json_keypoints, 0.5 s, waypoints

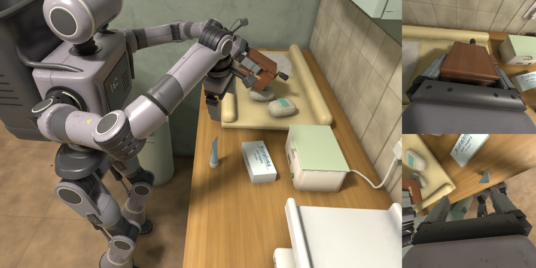R 502 -150 250, 12 29 -95, -35 -89 -31, 94. L 619 206 203, 84 -10 -53, -12 -99 -1, 93. Camera 507 -830 708, -8 76 -65, 99 10 0
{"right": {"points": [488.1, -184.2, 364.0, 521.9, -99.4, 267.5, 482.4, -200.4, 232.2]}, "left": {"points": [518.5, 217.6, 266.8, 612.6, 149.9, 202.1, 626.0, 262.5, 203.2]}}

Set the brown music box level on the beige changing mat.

{"right": {"points": [487.6, -184.3, 364.1, 521.5, -99.5, 267.6, 482.0, -200.5, 232.4]}, "left": {"points": [573.2, 313.8, 244.8, 674.1, 276.0, 180.3, 675.1, 350.0, 181.0]}}
